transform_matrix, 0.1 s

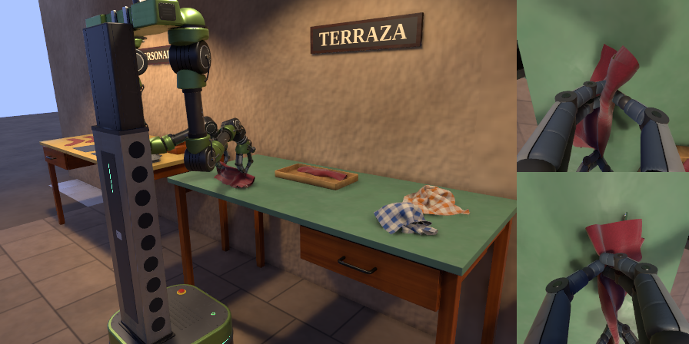R 461 -57 873, 0 0 -100, -100 0 0, 0, tips 0 -6 143, 12 4 144, -12 6 146. L 445 108 871, 0 1 -100, 100 8 0, 0, tips 0 16 143, 12 1 145, -12 -1 145. Base. Camera -742 -1417 1355, 67 70 -26, 72 -70 -4
right matrix: 0.004 -1.000 -0.002 0.461 -1.000 -0.004 0.001 -0.057 -0.001 0.002 -1.000 0.873; gripper: 0.000; thumb: 0.000 -0.006 0.143; index: 0.012 0.004 0.144; middle: -0.012 0.006 0.146
left matrix: -0.078 0.997 0.000 0.445 0.997 0.078 0.008 0.108 0.008 0.000 -1.000 0.871; gripper: 0.000; thumb: 0.000 0.016 0.143; index: 0.012 0.001 0.145; middle: -0.012 -0.001 0.145
base: 0.000 0.000 0.000

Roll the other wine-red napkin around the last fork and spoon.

right matrix: 0.004 -1.000 -0.001 0.462 -1.000 -0.004 0.002 -0.057 -0.002 0.001 -1.000 0.872; thumb: 0.000 -0.002 0.141; index: 0.012 0.003 0.144; middle: -0.012 -0.001 0.143
left matrix: -0.078 0.997 0.000 0.446 0.997 0.078 0.008 0.109 0.008 0.001 -1.000 0.869; gripper: 0.001; thumb: 0.000 0.010 0.141; index: 0.012 0.006 0.143; middle: -0.012 0.002 0.143
